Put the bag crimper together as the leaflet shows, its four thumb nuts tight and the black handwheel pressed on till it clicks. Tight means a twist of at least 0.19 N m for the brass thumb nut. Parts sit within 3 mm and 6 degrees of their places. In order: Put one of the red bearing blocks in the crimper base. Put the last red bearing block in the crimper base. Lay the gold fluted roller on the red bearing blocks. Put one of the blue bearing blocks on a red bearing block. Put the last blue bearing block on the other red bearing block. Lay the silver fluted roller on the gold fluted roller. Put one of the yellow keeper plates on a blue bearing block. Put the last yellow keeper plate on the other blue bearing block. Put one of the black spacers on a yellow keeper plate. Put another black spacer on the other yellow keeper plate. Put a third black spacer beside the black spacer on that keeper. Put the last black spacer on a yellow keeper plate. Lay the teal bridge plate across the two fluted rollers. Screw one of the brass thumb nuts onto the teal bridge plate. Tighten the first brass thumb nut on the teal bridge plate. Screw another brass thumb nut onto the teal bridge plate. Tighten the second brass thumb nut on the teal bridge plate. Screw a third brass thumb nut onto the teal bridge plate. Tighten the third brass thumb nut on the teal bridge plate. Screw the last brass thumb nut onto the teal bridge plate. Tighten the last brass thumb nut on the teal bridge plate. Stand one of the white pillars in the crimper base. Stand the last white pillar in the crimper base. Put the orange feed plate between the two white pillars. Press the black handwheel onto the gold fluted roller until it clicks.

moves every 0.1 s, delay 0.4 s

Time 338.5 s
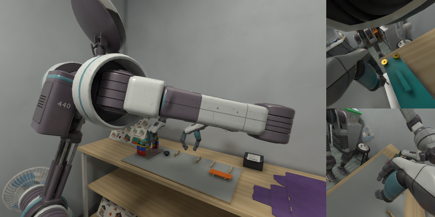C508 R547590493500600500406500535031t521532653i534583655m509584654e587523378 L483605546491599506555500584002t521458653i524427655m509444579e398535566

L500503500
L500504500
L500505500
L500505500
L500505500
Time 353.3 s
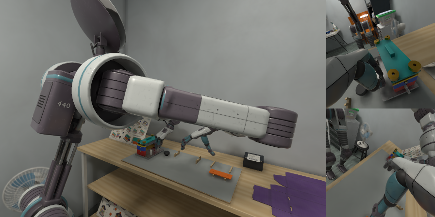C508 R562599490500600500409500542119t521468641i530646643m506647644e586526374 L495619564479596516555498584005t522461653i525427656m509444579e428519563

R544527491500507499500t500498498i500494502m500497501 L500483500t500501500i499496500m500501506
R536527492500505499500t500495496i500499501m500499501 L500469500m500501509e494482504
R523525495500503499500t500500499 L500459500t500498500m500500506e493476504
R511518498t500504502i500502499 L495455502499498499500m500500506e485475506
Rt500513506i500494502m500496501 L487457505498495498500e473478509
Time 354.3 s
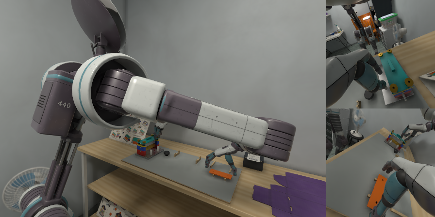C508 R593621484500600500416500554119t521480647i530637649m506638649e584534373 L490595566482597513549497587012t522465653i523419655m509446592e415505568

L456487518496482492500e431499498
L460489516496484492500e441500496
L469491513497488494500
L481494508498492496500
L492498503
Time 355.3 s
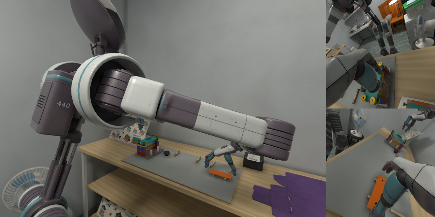C508 R592620484500600500416500554119t521476646i530640648m506640649e584534373 L459584578500600501506499600012t522465653i523419655m509446592e365503568

R501510498500501501500
R501515499
R500516499e499503504
R500513500e500502504
R500507500
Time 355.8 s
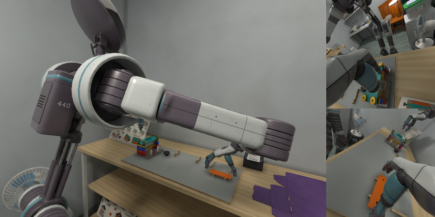C508 R593623484500600500416500555119t521476646i530640648m506640649e584535373 L459584578500600501506499600012t522465653i523419655m509446592e365503568

R499505500 L499501500
hold
hold
hold
hold
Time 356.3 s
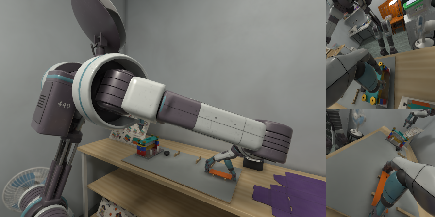C508 R593628484499600500417500555119t521476646i530640648m506640649e584537374 L459584578500600501506499600012t522465653i523419655m509446592e365503568

Rt500503502i500499501m500498501
Rt500506503i500495503m500495503
Rt500507503m500495503
Rt501506503i500494503m500495503
Ri500495503m500495503
Rm500495503
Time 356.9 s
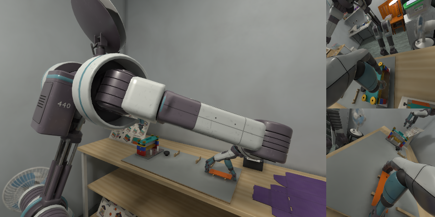C508 R593628484499600500417500555119t521477647i530639648m506639649e584537374 L459584578500600501506499600012t522465653i523419655m509446592e365503568

Rt500498499i500501500m500494502
Ri500501499m500493501
Rm500493501
hold
Rm500495501
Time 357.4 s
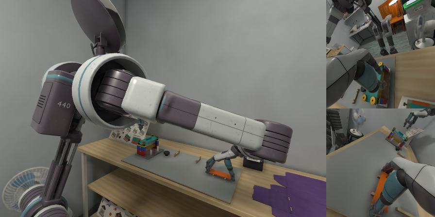C508 R593628484499600500417499555119t522483650i530633652m506634654e584537374 L459584578500600501506499600012t522465653i523419655m509446592e365503568

R501501499499500499500
hold
hold
Rt500505501i500498500m500499500
Rt500511503i500494502m500497500
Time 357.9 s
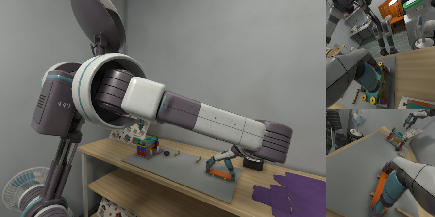C508 R593628484499600500416499555119t522481649i530634651m506631654e584537374 L459584578500600501506499600012t522465653i523419655m509446592e365503568

Rt500517504i500490503m500495501
Rt500516504i500490503m500492501
R499500501
R494492504500497500500t500513503
R486484510500494500500
R474483520500488500500
R463488527499483500500
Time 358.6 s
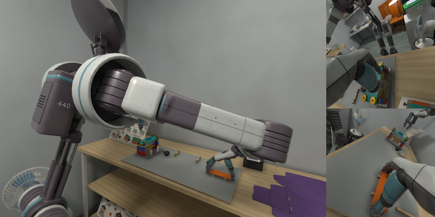C508 R593628484499600500417500555119t521485651i530632652m506632654e584537374 L459584578500600501506499600012t522465653i523419655m509446592e365503568

R456492532499480500500
R456493533500480500500
R457494532500480500500
R457494531500480500500
R456493531500480500500e492499547
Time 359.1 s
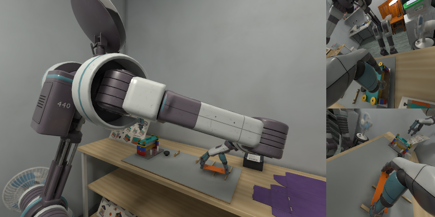C508 R578621494500600500406500534119t522485651i530631652m506631654e584536386 L459584578500600501506499600012t522465653i523419655m509446592e365503568

R456494532500480500500
R456493533500480500500
R456495532499480500500
R456494532499480500500
R456494531500480500500
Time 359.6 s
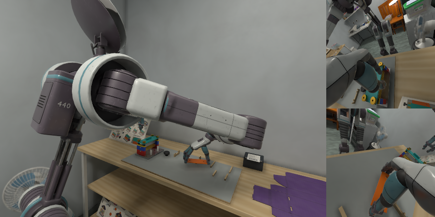C508 R555618510500600500400500498119t522486651i530632652m506631654e580537409 L459584578500600501506499600012t522465653i523419655m509446592e365503568

R456493531500480500500
R456493531500481500500t498512503m501492502
R456494532500481499500
R456495532500480499500
R456494532500480500500
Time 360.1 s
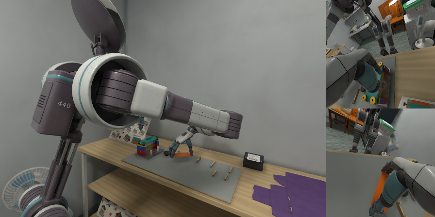C508 R534615525500600500406500465119t522486651i530632652m506631654e569537435 L459584578500600501506499600012t522465653i523419655m509446592e365503568

R456493532500480500500
R457494532500480499500
R458496530501481499500t501515503i499493502
R467504523501486499500
R480510514500491499500
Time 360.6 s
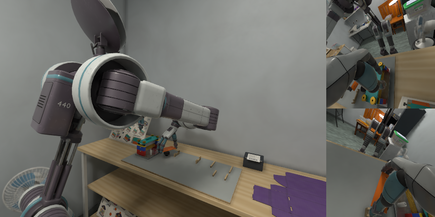C508 R511612542499600499425499434119t521484651i530630652m506630655e550536461 L459584578500600501506499600012t522465653i523419655m509446592e365503568

R492508506500496500500
R498503502
hold
Rt499512502i500491503
hold
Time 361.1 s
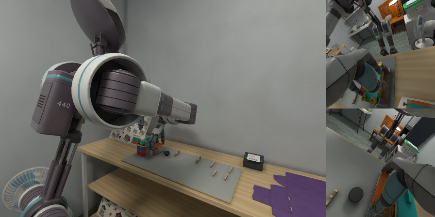C508 R494613553500600499444499417119t522486651i530632652m506631655e532535476 L459585578500600501506499600012t522465653i523419655m509446592e365503568

R498500501501499499500
R497501502
R497501502501499500500t499510502i499489503m500490501
R497501502
R498501502
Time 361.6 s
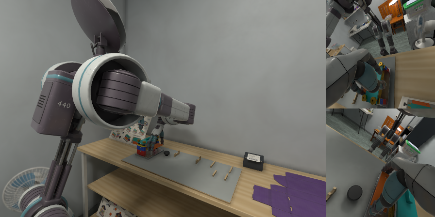C508 R494613554500600500444500417119t522487651i530633652m506632654e532535476 L459584578500600501506499600012t522465653i523419655m509446592e365503568

R499502501
R499504500
R499505500
R500505500
R500505500
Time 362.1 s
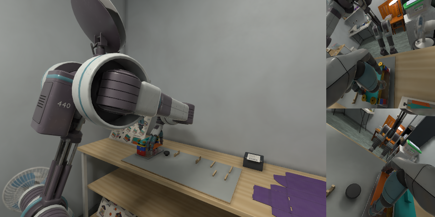C508 R492614555500600501446501416119t522486651i530632652m506631654e530535477 L459584578500600501506499600012t522465653i523419655m509446592e365503568

R500505500
R500505500
hold
hold
R500502500t498511502i500490503m500492501
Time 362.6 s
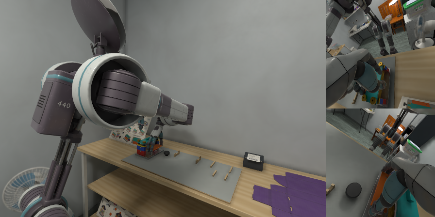C508 R492617555500600501446501416119t522486651i530632652m506631654e530537477 L459584578500600501506499600012t522465653i523419655m509446592e365503568

hold
R500500500
hold
hold
hold
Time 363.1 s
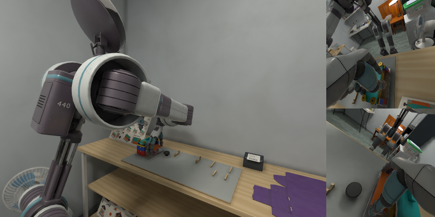C508 R492617555500600501445501416119t522486651i530632652m506631654e529537477 L459584578500600501506499600012t522465653i523419655m509446592e365503568

Rt498509502i500492502m500493501
Rt499504501i500497501m500497501 Lt500503500i500497500
Rt501500500i500501500m500501500 Lt500507500i499493500
Rt501500500 Lt500510500i499490499
Rt500499500i500501499m500501499 Lt500511500i499489499
Rm500501499 Lt500512500i499489500
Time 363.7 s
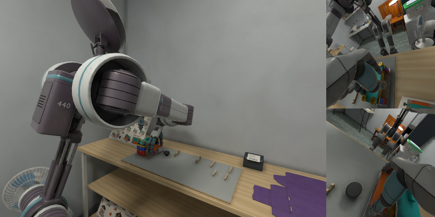C508 R492617555500600501445501416119t522485651i530632652m506631654e530537477 L459584578500600501506499600012t522465653i523419655m509446592e365503568

Rt500499500i500502498m500502498 Li499492500
Rt500496499i500507496m500506497
Rt500491495i500510494m500509495 Li500498500
Rt500490494i500512492m500511493
Rt501492494i500510492m500509493
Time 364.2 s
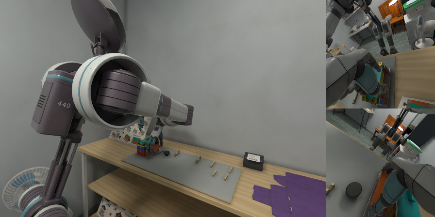C508 R492617555500600501446501416119t522483651i530634651m506633653e530537477 L459584578500600501506499600034t521479653i522404655m509446592e365503568

Rt497495496i500506496m500505496
Rt499499498i500502499m500501499
Ri500499501m500498501
R500499500i500497502
R500489500i500497502
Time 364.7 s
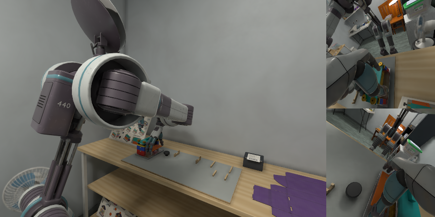C508 R492617555500600501446501416119t523472645i530648641m505646645e530537477 L459584578500600501506499600039t522483653i521401655m509446592e365503568

R500475498i500497503
R503465488500505500500i500497502
R507464473500511500500 L501500499
R513472459500517500500 L510503495501503504500
R516482450500521501500 L522505489504508508500
